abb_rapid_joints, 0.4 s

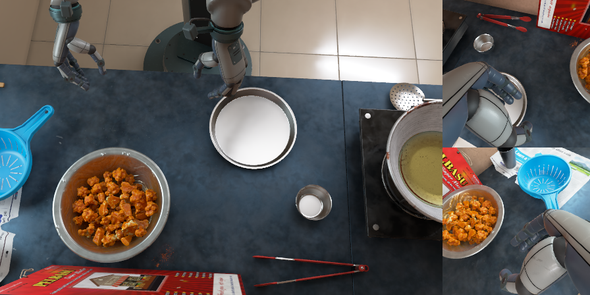R joints 135 12 61 67 104 72 -94, 642 65 222, 12 72 -69, 71 -54 -45, 40, tips 16 23 121, 21 77 123, 4 78 123, -12 81 119, -28 82 106. L joints 138 49 72 69 -34 -128 140, 578 317 270, 16 -50 -85, -35 -84 42, 38, tips 16 -23 121, 21 -75 123, 4 -77 122, -12 -81 120, -27 -82 106. Torso joints 636. Camera 973 505 1101, -31 -11 -94, -39 92 2
T_ROB_R: MoveAbsJ [135.4,12.0,60.8,66.6,104.0,72.3,-93.7], vmax, fine, tool0;
T_ROB_R: g_MoveTo 40.0;
T_ROB_R: Set_thumb [16.0,22.5,121.3];
T_ROB_R: Set_index [21.2,77.4,123.3];
T_ROB_R: Set_middle [4.1,77.7,122.8];
T_ROB_R: Set_ring [-12.4,80.6,119.4];
T_ROB_R: Set_little [-27.8,82.2,106.3];
T_ROB_L: MoveAbsJ [138.3,48.6,72.1,68.8,-34.3,-128.2,139.9], vmax, fine, tool0;
T_ROB_L: g_MoveTo 37.8;
T_ROB_L: Set_thumb [15.6,-23.5,120.8];
T_ROB_L: Set_index [21.1,-75.3,122.8];
T_ROB_L: Set_middle [4.1,-77.1,122.3];
T_ROB_L: Set_ring [-12.4,-81.0,119.8];
T_ROB_L: Set_little [-27.4,-82.1,106.3];
Set_torso [635.9];

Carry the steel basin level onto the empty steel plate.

T_ROB_R: MoveAbsJ [131.1,5.9,57.1,61.1,108.3,66.9,-58.9], vmax, fine, tool0;
T_ROB_R: g_MoveTo 50.2;
T_ROB_R: Set_thumb [14.9,14.5,122.3];
T_ROB_R: Set_index [21.2,80.4,123.3];
T_ROB_R: Set_middle [4.1,79.7,122.8];
T_ROB_R: Set_ring [-12.5,81.0,119.2];
T_ROB_R: Set_little [-27.7,82.0,106.8];
T_ROB_L: MoveAbsJ [128.9,40.3,68.8,53.8,-34.1,-114.9,150.3], vmax, fine, tool0;
T_ROB_L: g_MoveTo 49.4;
T_ROB_L: Set_thumb [14.7,-15.4,121.8];
T_ROB_L: Set_index [21.1,-80.3,122.8];
T_ROB_L: Set_middle [4.1,-80.1,122.3];
T_ROB_L: Set_ring [-12.5,-80.7,119.8];
T_ROB_L: Set_little [-27.5,-81.8,106.6];
Set_torso [635.1];
